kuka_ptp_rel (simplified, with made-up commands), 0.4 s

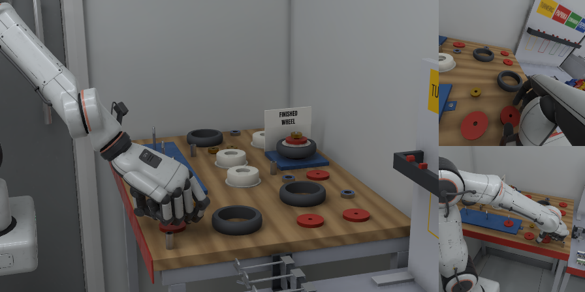R joints 48 -4 132 42 32 -57, 461 -265 15, 14 23 -96, 83 -55 -1, 30, tips 23 30 157, 23 102 158, 9 62 105, -14 57 94, -30 56 84. Torso joints 383. Base. Camera 220 -1579 590, 24 92 -30, 97 -26 -2

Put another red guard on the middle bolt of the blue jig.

PTP_REL {A1 0.08, A2 0.81, A3 0.49, A4 2.29, A5 -0.88, A6 -2.13}
GRIP(30.5)
